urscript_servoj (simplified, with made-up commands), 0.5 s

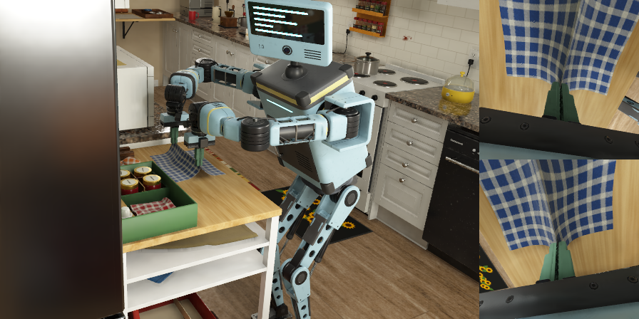R joints 122 73 -104 117 -91 83 136, 425 -368 60, 1 0 -100, 100 -3 1, 2. L joints 111 -6 -91 81 86 -89 -6, 433 -118 60, 0 0 -100, -100 5 0, 2. Torso joints 424. Base. Camera 1272 1506 848, -49 -78 -39, -86 51 6
right: servoj([2.1274, 1.2684, -1.8070, 2.0490, -1.5963, 1.4435, 2.3795])
right: rq_move(250)
left: servoj([1.9351, -0.1039, -1.5814, 1.4087, 1.5073, -1.5540, -0.1056])
left: rq_move(251)
set_torso([0.424])
set_base([0.000, 0.000, 0.0000])

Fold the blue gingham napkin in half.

right: servoj([2.2146, 1.2532, -1.7229, 2.0645, -1.4860, 1.5855, 2.4171])
right: rq_move(254)
left: servoj([2.0272, -0.0709, -1.5100, 1.4631, 1.5924, -1.6320, -0.0835])
left: rq_move(254)
set_base([0.000, 0.000, 0.0001])
